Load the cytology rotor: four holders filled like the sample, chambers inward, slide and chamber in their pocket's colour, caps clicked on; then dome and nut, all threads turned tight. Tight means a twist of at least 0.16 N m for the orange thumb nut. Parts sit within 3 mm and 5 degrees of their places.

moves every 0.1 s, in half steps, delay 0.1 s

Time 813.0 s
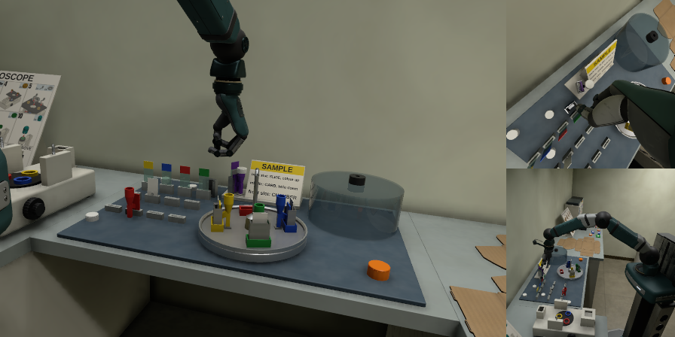C515 R478547455441580512579560485000t539551618i519532586m505545616e455451374

R500510500500502500500i500499493
Ri500499493
Ri500500493
Ri500500493
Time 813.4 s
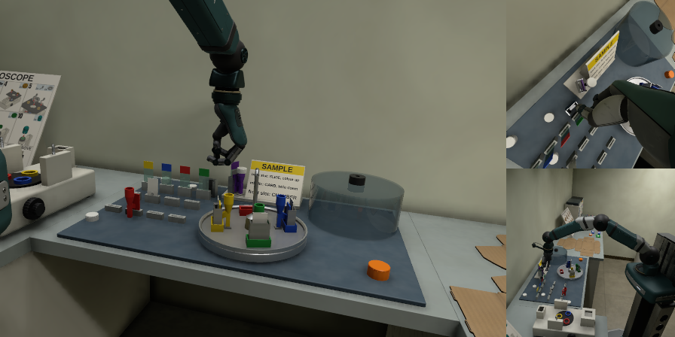C515 R478551456441580514578560482000t539551618i519533584m505545616e455454375

Ri501500493
Ri501500493
Ri501500493
hold
Ri501500493
hold
Rt498498502i501501493
hold
Ri500500493
Ri500500493
hold
Rt498500500i501500493
Ri501500493
hold
Ri500501493
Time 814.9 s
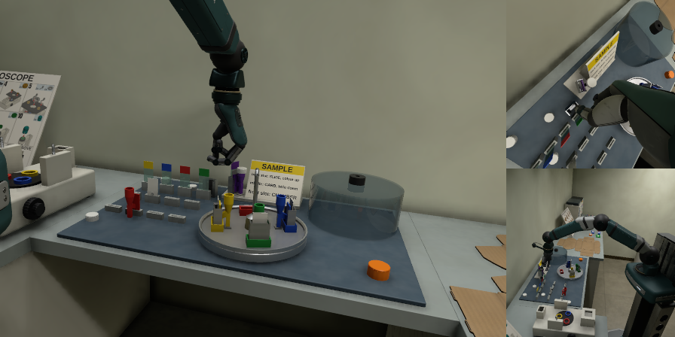C515 R478551456441580514578560482000t539549619i519536576m505545616e455454375

Ri500501493
Ri500501493
Ri501502494
Ri501503495
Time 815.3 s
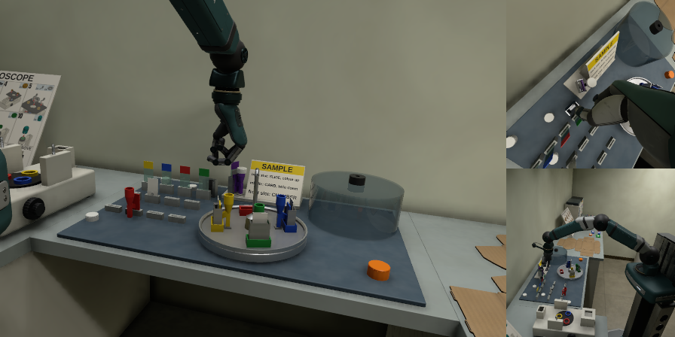C515 R478551456441580514578560482000t538548620i520538569m505545616e455454375

R497502500i501503496
R488510501i501503497
R478520504i500502498
R478530504
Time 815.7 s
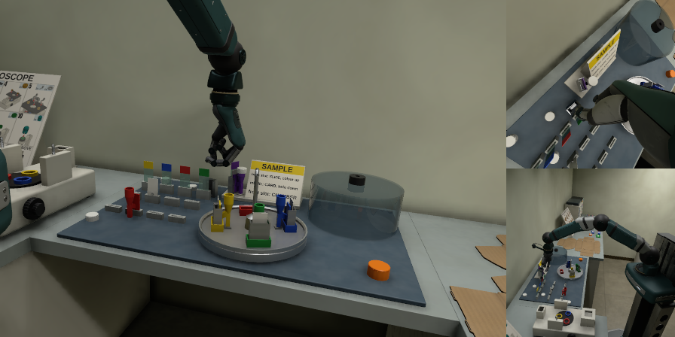C515 R477552456441580514578560482000t537549619i521542564m505545616e455454376

R482534503
R492528506
R497518507
R501508504t500501499
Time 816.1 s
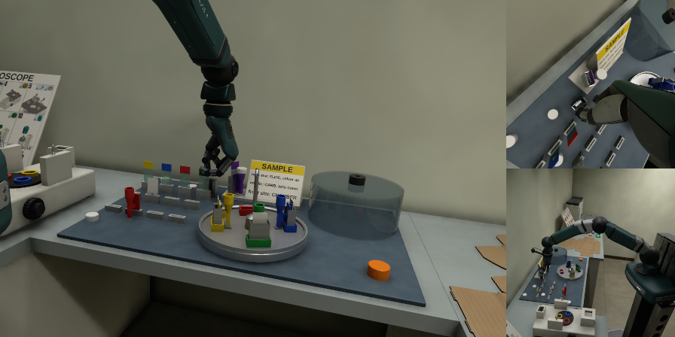C515 R474558457441580514578560482000t537549619i520542563m505545616e454457378

R501502502
hold
hold
Rt491504499
Rt487505499
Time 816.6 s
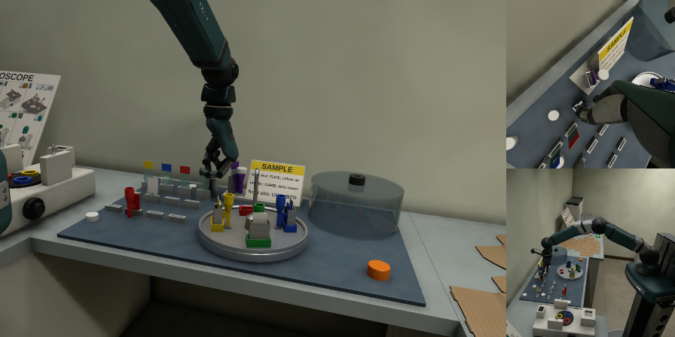C515 R474559457441580514578560482000t537550618i520542563m505545616e454458378

hold
Rt490503499
Rt492502499
hold
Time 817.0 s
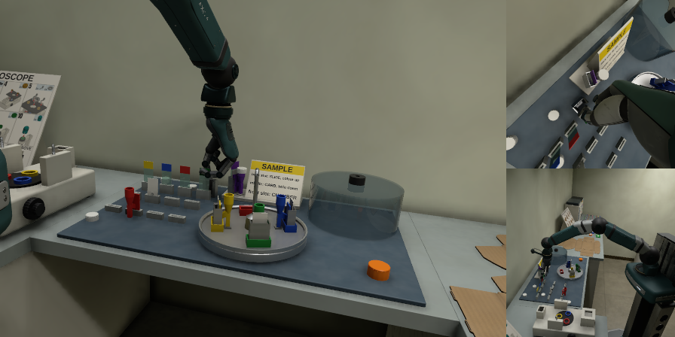C515 R474559457441580514578560482000t523554618i520542563m505545616e454458378

Rt497502499
Rt497501498
Rt496497500m500499500
Rt498492501
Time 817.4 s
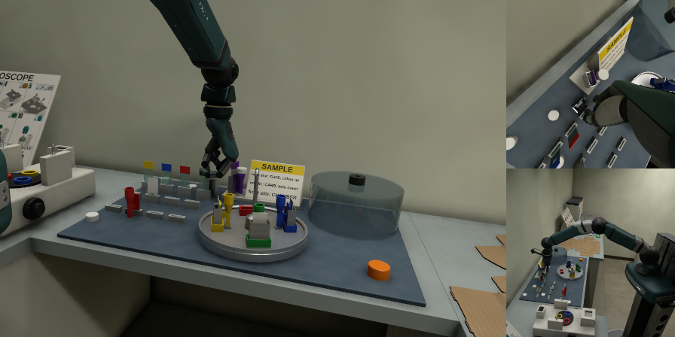C515 R474559457441580514578560482000t520554617i520542563m505545616e454458378

Rt497491501
Rt497492501
R500496500t498497499
R500480500
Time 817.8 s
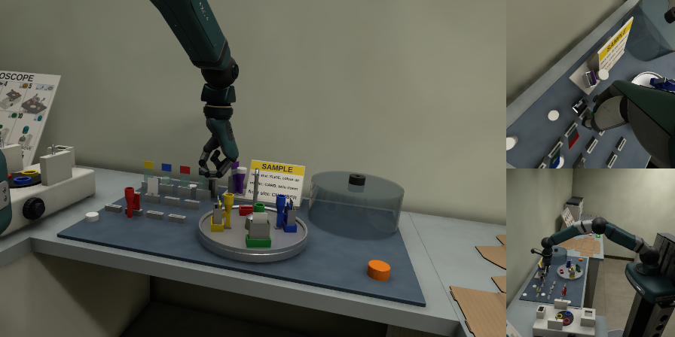C515 R474559457441580514578560482000t518547617i520542563m505543616e454458378

R500462500500498500500
R500448500500484500500
R502442496500468500500
R505438489500452500500
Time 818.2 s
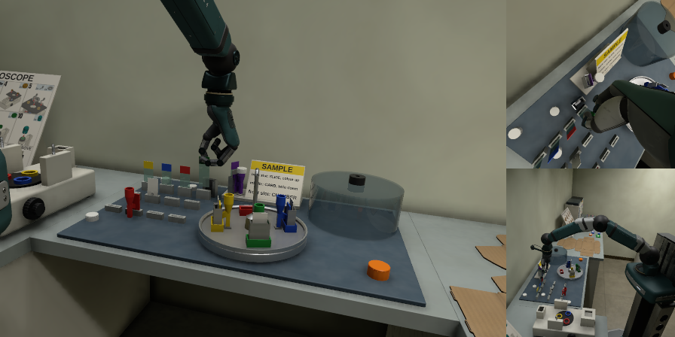C515 R474551457441580509579560488000t519547616i520542563m505543616e454455377

R506440481500440500500
R507448473500434500500
R508460467500434500500
R510470463498434501500
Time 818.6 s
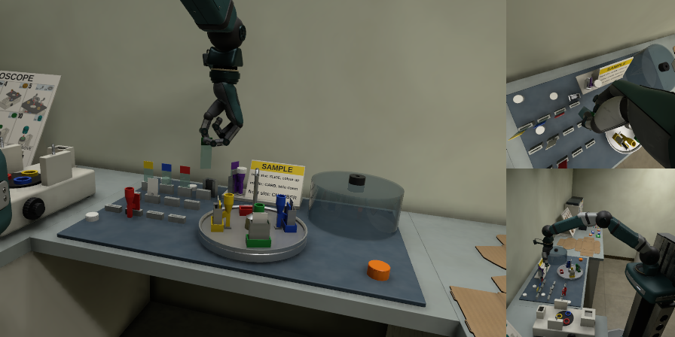C515 R475540453442580487578560518000t519547616i520542563m505543616e454449373

R511478460498432501500
R511486457500432500500
R508490457500432500500
R508494457500434500500
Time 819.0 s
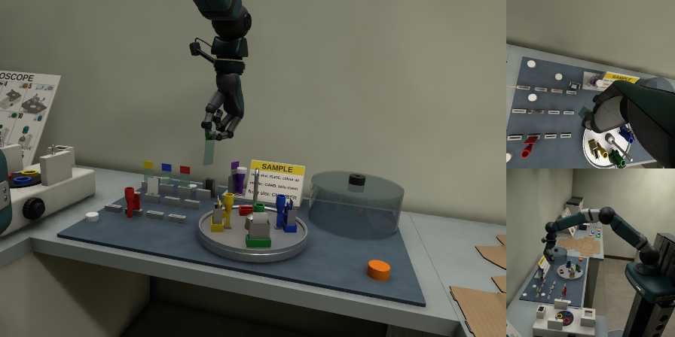C515 R478535442457580458557560557000t519547616i520542563m505543616e454443369

R510498459498434501500
R510498459498434501500
R510500459500432500500
R508498457500432500500
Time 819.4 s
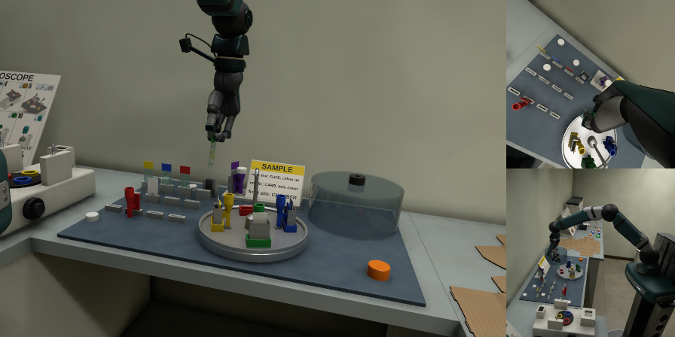C515 R481534432482580443523560576000t519547616i520542563m505543616e454439366

R508500457500432500500
R510500456500434500500
R510500456498434501500
R512500455498434501500
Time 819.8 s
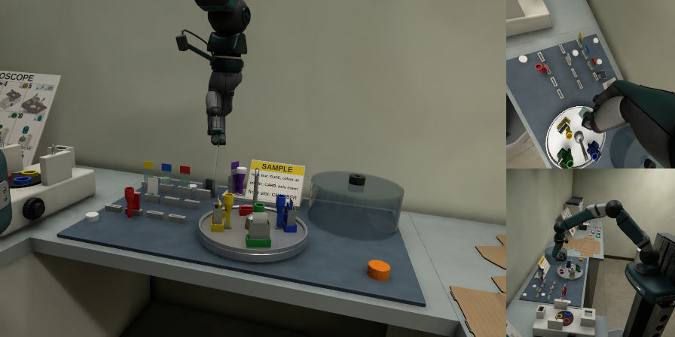C515 R484534423512580441484560579000t519547616i520542563m505543616e453433361

R512500455500432500500
R512498452500432500500
R512498452500434500500
R514500451500434500500
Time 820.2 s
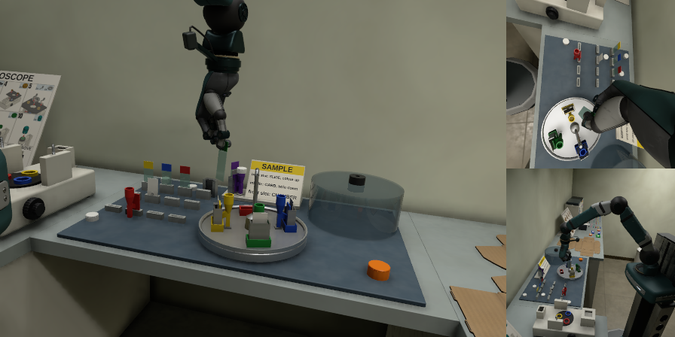C515 R488534413539580454449560561000t519547616i520542563m505543616e452428356

R514502448498434501500
R517500446498434501500
R518500443500432500500
R519504437500432500500
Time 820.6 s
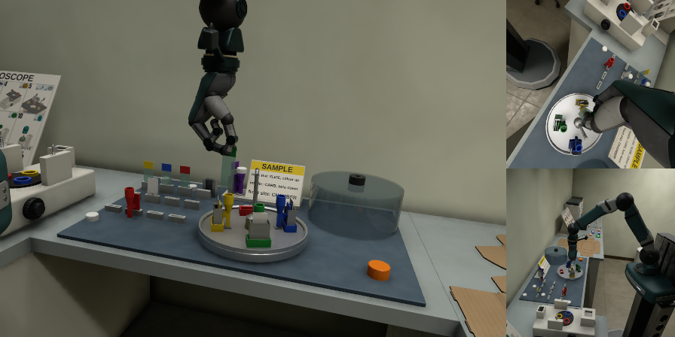C515 R492534403556580478426560530000t519547616i520542563m505543616e451422349

R520508436498436501500
R521514443498446501500
R516518454500458500500
R508512474500476500500
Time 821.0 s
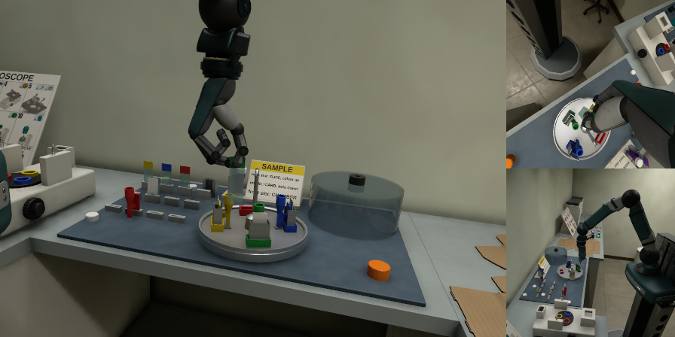C515 R496537391560580503420560496000t519547616i520542563m505543616e451417341

R503504490
hold
R498500501500500500500
hold
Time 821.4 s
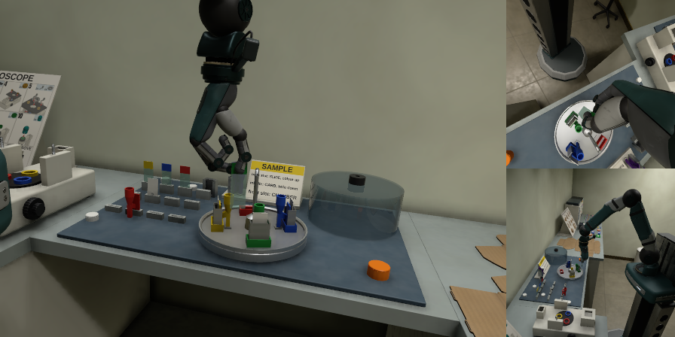C515 R497538389560580508421560490000t519547616i520542563m505543616e451417339

R500500500
hold
hold
hold
R508500501
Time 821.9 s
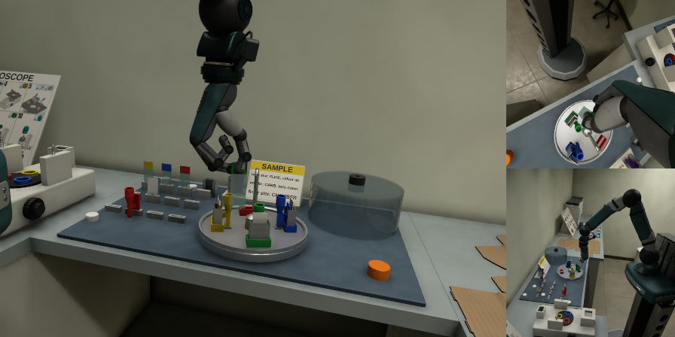C515 R497538389560580508421560490000t519547616i520542563m505543616e451417339

R518500504502502499500
R529502506505504496500
R535504504506504495500
R534508505506504495500
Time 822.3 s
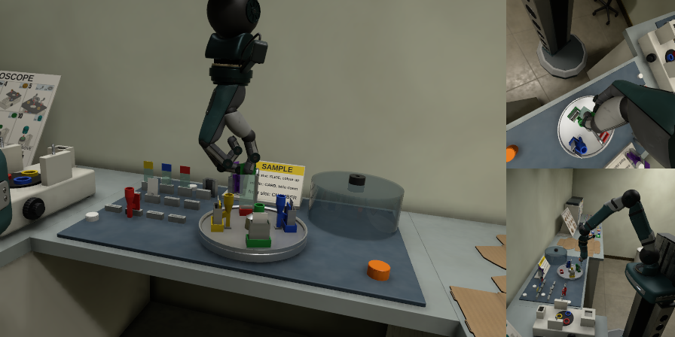C515 R501538390561579508422562493000t519547616i520542563m505543616e453418340

R528514505505502496500
R517518503
R506518501
R500516500
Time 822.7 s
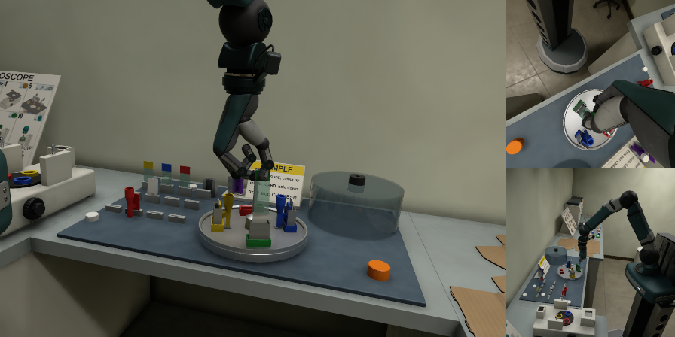C515 R506541391563577509423563495000t519547616i520542563m505543616e456420341

R499514498
R500514500
R500514500
R498512501
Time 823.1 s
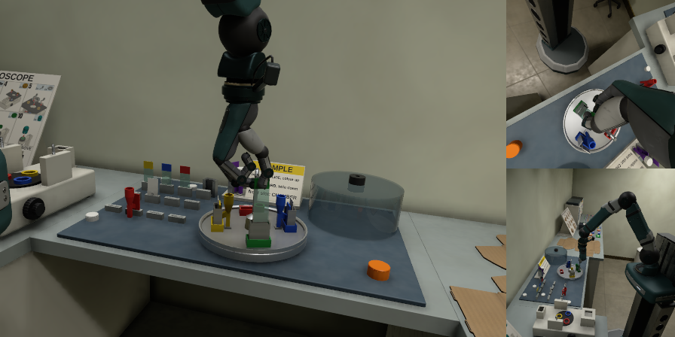C515 R506544391563577509423563495000t519547616i520542563m505543616e457421343

R498510501
R500506500
hold
hold
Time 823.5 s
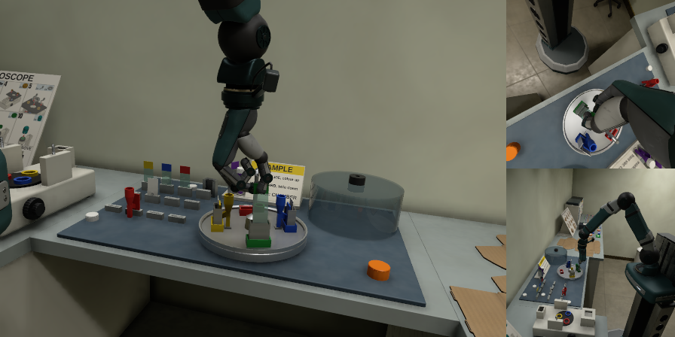C515 R506546391563577509423563495000t519547616i520542563m505543616e458422344

hold
R503508498
R506518495
R505526496
R502530499
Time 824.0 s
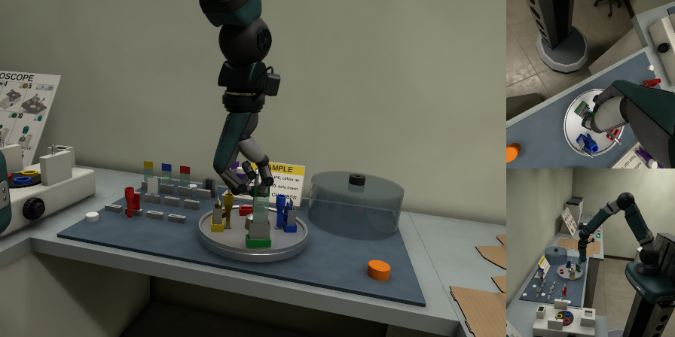C515 R507548391563577509423563495000t519547616i520542563m505543616e459423345

R500526500
R500520500
hold
R500502500
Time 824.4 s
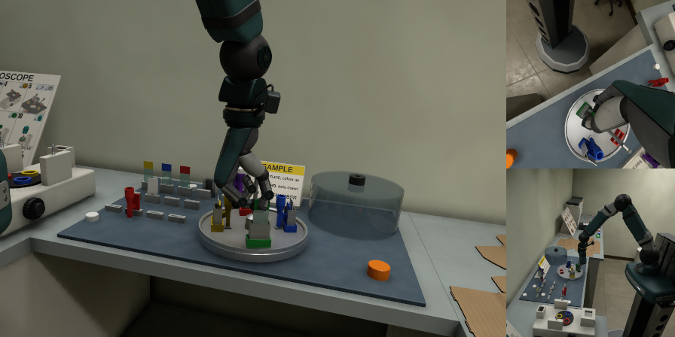C515 R507553390563577509423563495000t519547616i520542563m505543616e461425347

hold
hold
Rt498500501m500501500
Rt516512496m500502500
Rm500503501
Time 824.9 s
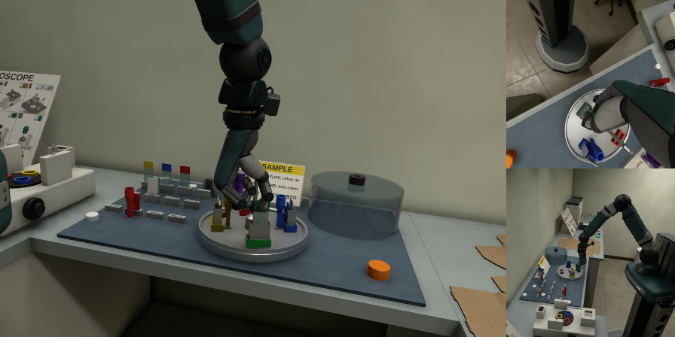C515 R507554390563577509423563495000t519547616i520542563m505544616e461426347

Rt515510495
Rt511505496m500500501
Rt505502498m500499500
hold
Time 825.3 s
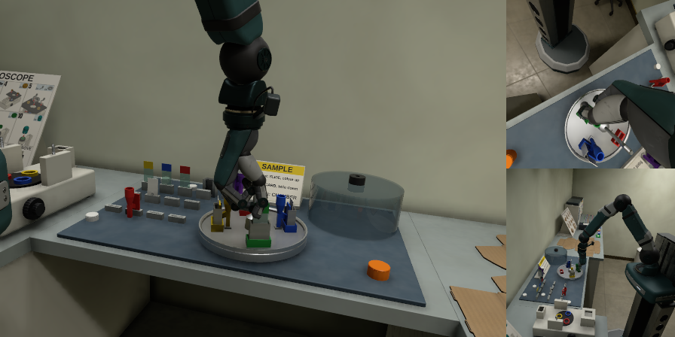C515 R507554390563577509423563495000t536559612i520542563m505546617e461426347

Rt499500500m500499499
hold
hold
R501482502
R500464503
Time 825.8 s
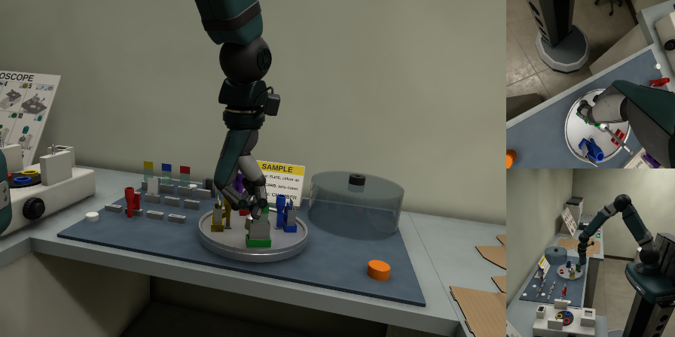C515 R507553390563577509423563495000t538559611i520542563m505545616e461426347

R498452501
R500454500
R500472500
hold
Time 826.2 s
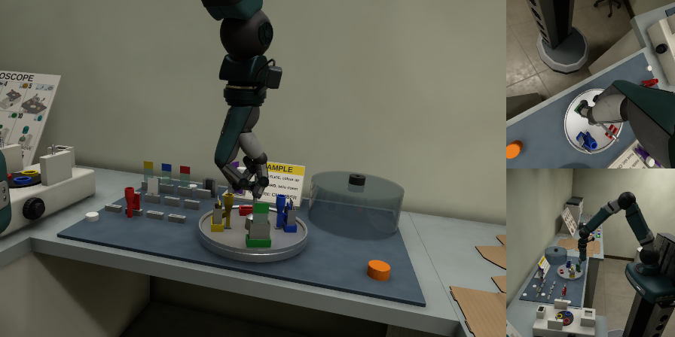C515 R507544391563577510423564495000t538559611i520542563m505545616e458421343

R500500500
hold
Rt504499501
Rt504493504
hold
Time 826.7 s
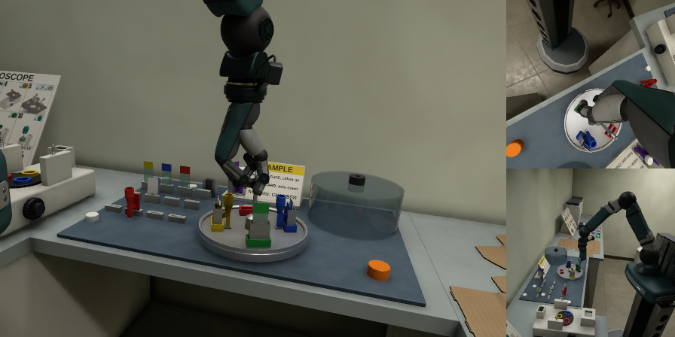C515 R507544391563577509423563495000t540559612i520542563m505545616e458421343

Rt501493503
Rt500496502
hold
Rt500499501
hold
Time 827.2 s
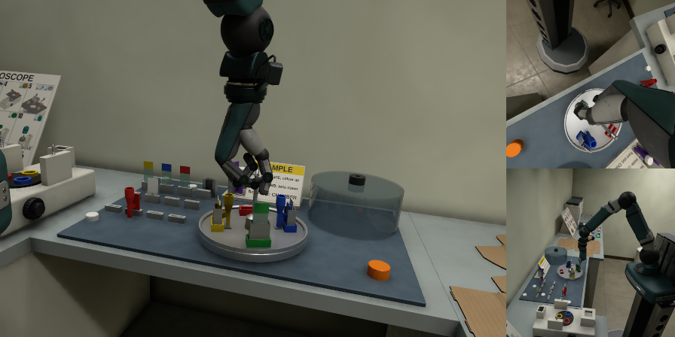C515 R507544391563577509423563495000t542551616i520542563m505545616e458421343

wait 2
R495482511500502500500
R489466525500504500500
R476464552501506502500
R465474575500508503500
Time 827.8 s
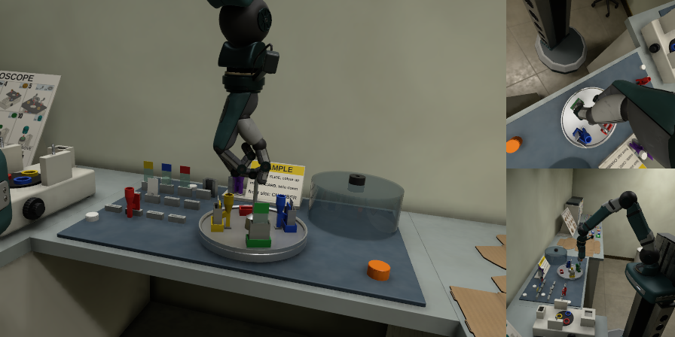C515 R505539394563577508423563497000t542551616i520542563m505545616e456420342

R458484589500510503500
R457492595500512503500
R456498596500514503500
R456500596500514503500
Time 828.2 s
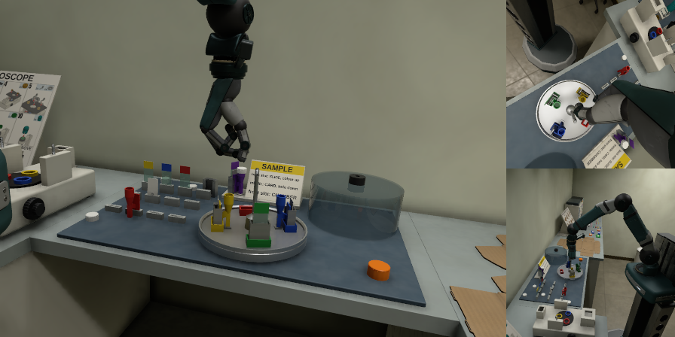C515 R497536413562579503421562503000t542551616i520542563m505545616e453424350

R456500596498514501500
R455500594498514501500
R455500594498514501500
R456502596500514500500
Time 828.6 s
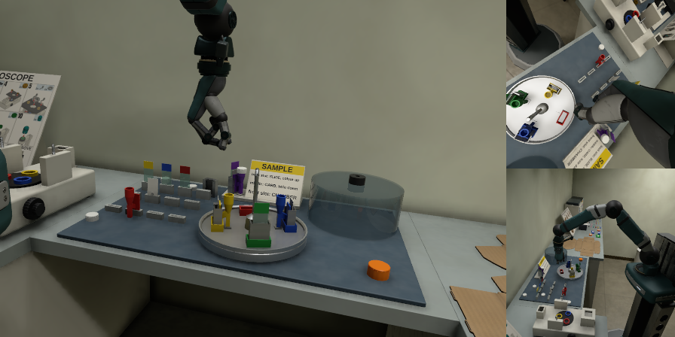C515 R487536433560580495421561510000t542551616i520542563m505545616e450433362

R457506595500514500500
R458512592500514500500
R460528588500514500500
R464548580500512500500
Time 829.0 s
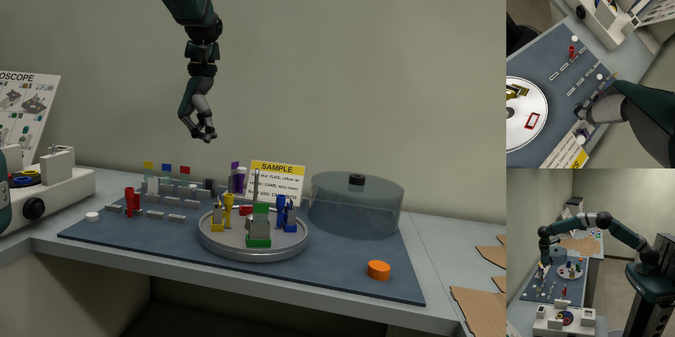C515 R479537451559580488422560517000t542551616i520542563m505545616e448448375

R474568560500508500500
R485578538500506500500
R494568519500504500500
R497550507502504499500
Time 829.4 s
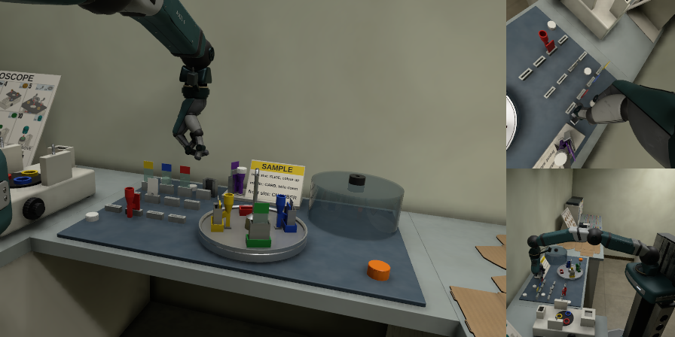C515 R472553464558580482423560522000t542551616i520542563m505545616e446472385

R500528503
R500510500
hold
hold
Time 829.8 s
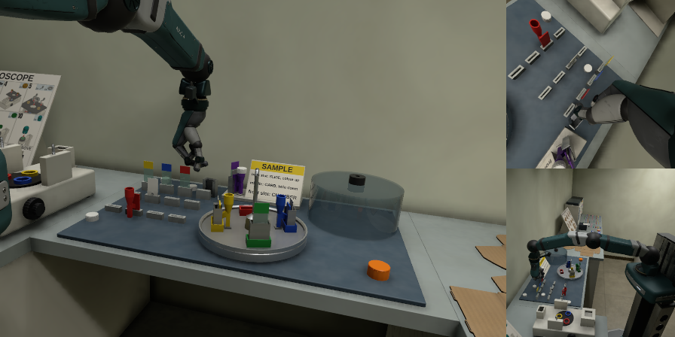C515 R472558464557580482424560524000t542551616i520542563m505545616e446478386

hold
hold
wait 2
R513510498
R528522495
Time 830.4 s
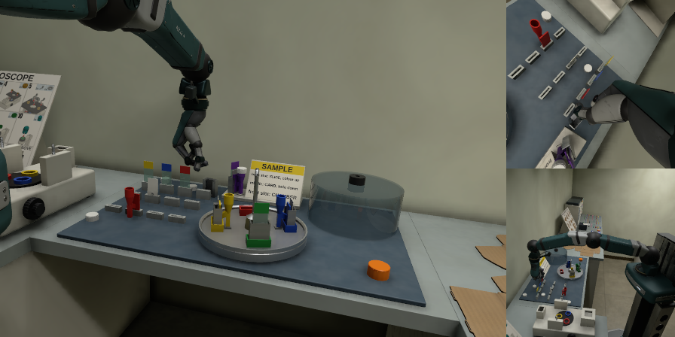C515 R472558464557580482424560524000t542551616i520542563m505545616e446477386

R530532493
R525534494
R514530495
R505522496
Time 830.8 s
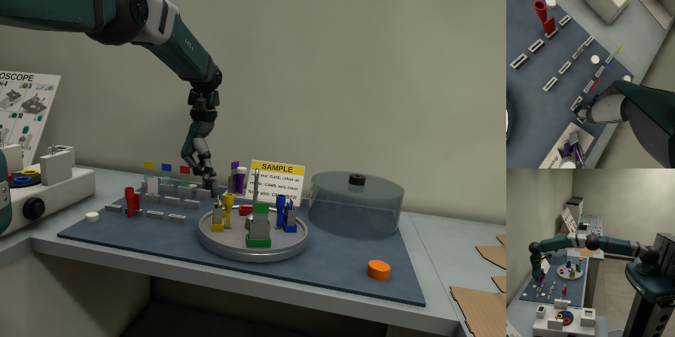C515 R478564463557580482424560524000t542551616i520542563m505545616e449482386

R499512498
R499504498
hold
hold
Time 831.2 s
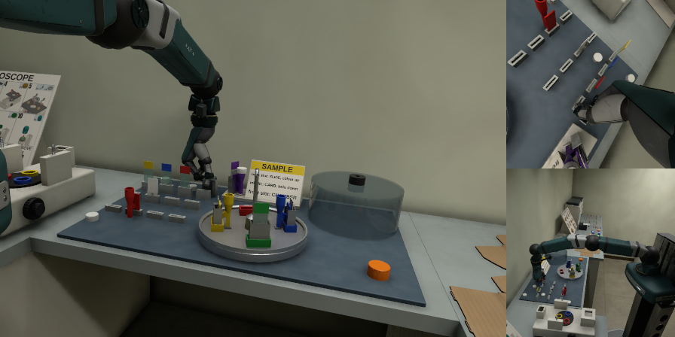C515 R478567462557580482424560524000t542551616i520542563m505545616e449483386

Rt490504500
Rt486504500
Rt487504500
Rt489502500
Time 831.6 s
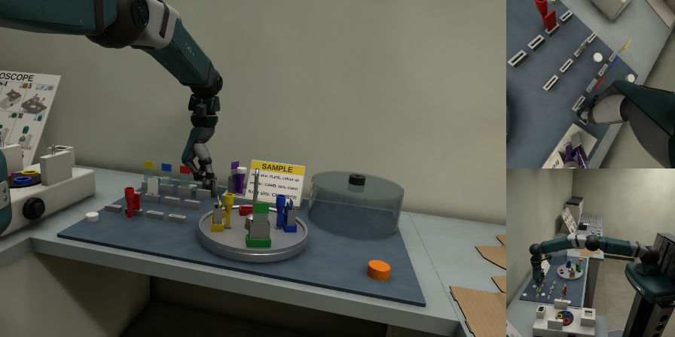C515 R478567462557580482424560524000t532553617i520542563m505545616e449483386

Rt490502499
Rt491501499
hold
Rt495501498
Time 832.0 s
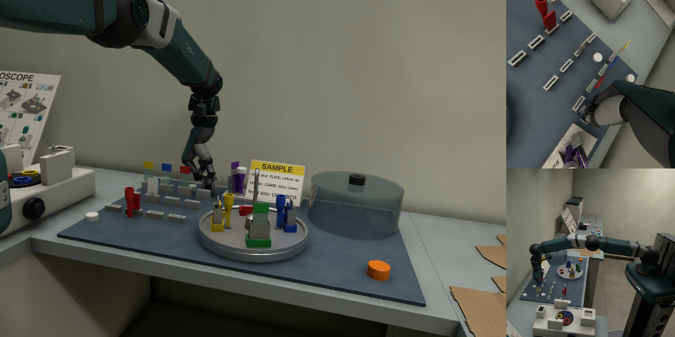C515 R478567462557580482424560524000t521555616i520542563m505545616e449483386

Rt497498499m500499500
Rt498494500
Rt498493501
Rt498495500m500500501
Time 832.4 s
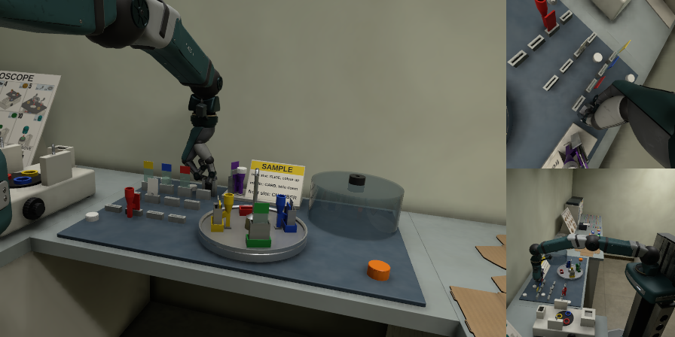C515 R478567462557580482424560524000t520552615i520542563m505543616e449483386

R500496500t499500498m500501501
R500482500
R500462500
R500436500
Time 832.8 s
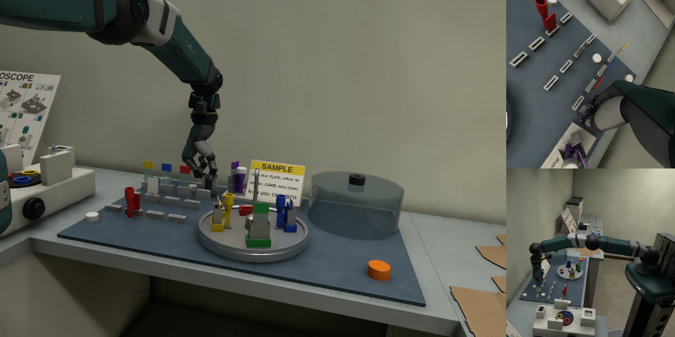C515 R478564463557580482424560524000t520551614i520542563m505544616e449482386

R500414497500498500500
R506402491500496500500
R514404478498492501500
R537436451498480501500
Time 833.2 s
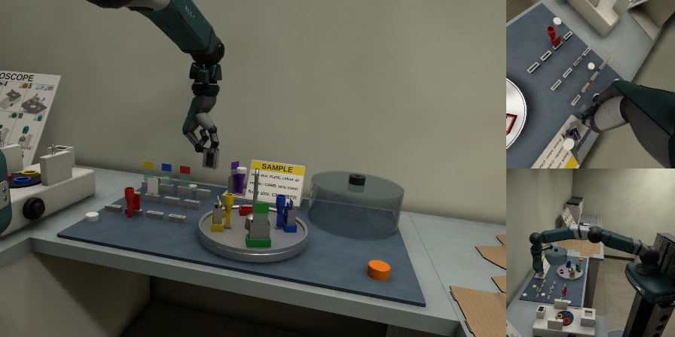C515 R479546461558580484423560522000t520551614i520542563m505544616e449470384

R557474425500470500500
R565496409500462500500
R565500406500458500500
R564502407498458501500
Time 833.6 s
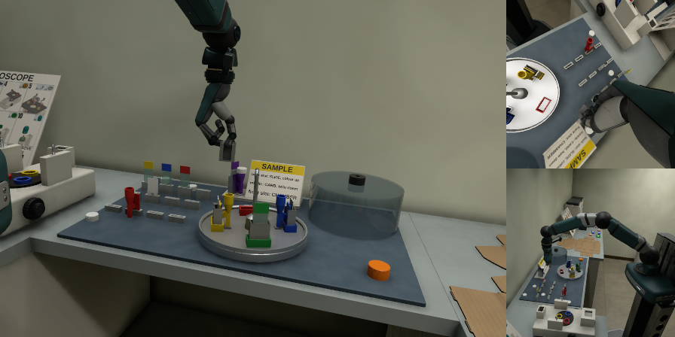C515 R491540446560580498420560504000t520551614i520542563m505544616e452450374

R563508413498464501500
R546540437498478501500
R525570467498490501500
R509574489
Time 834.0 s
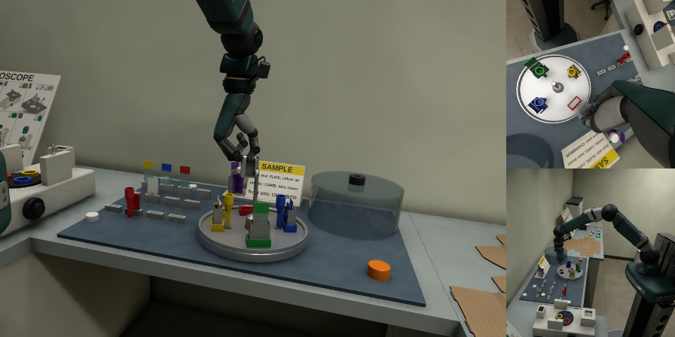C515 R502546431559580511421560486000t520551613i520542563m505544616e458440365

R500556497
R499530498
hold
hold
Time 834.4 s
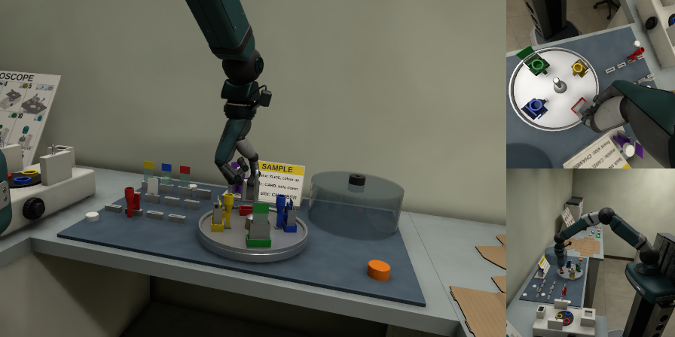C515 R503556430559580511421560485000t520551613i520542563m505544616e460445368

hold
hold
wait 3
R498504494505504496500
R499506488509508496500
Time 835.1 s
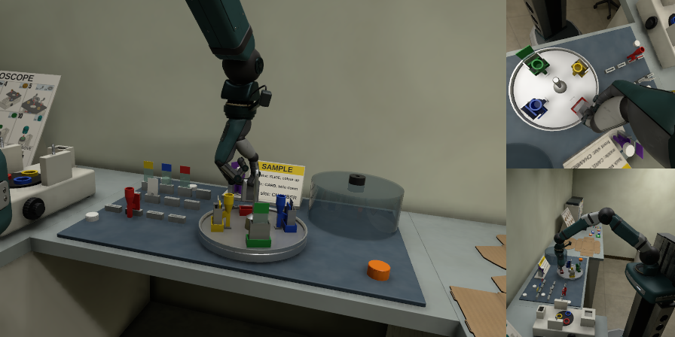C515 R503556430559580511421560486000t520551613i520542563m505544616e460445368

R501506487509508496500
R499506488509508496500
R498510494
R499512498
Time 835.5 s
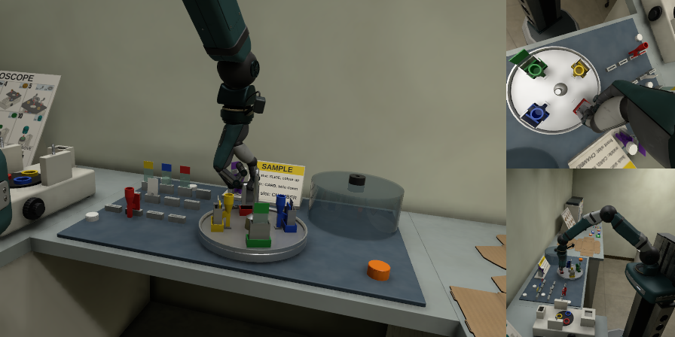C515 R503557427563577513423564495000t520551613i520542563m505544616e460442366

R500514500
R500516500
R502514499
R502510499
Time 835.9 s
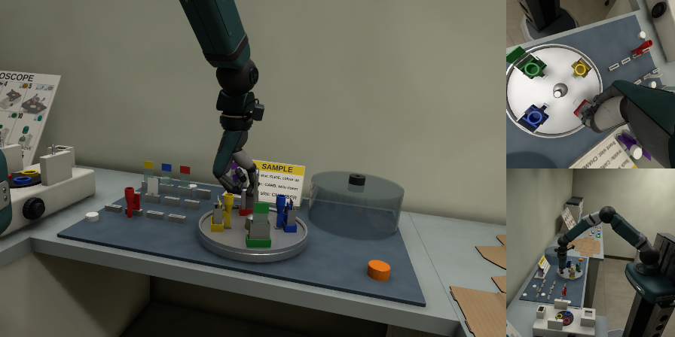C515 R503560427563577513423564495000t520551613i520542563m505544616e460443367

hold
hold
hold
Rt508496504m500500499
Rt514499503m500501499
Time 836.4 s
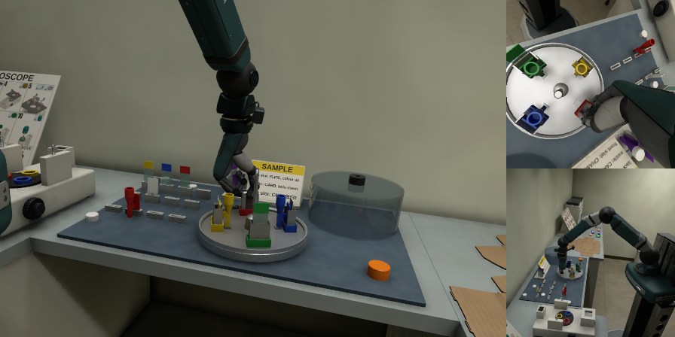C515 R503561427563577513423564495000t520551613i520542563m505544616e460444367

Rt515501502
Rt506501501
Rt497500502
Rt494499502m500499501
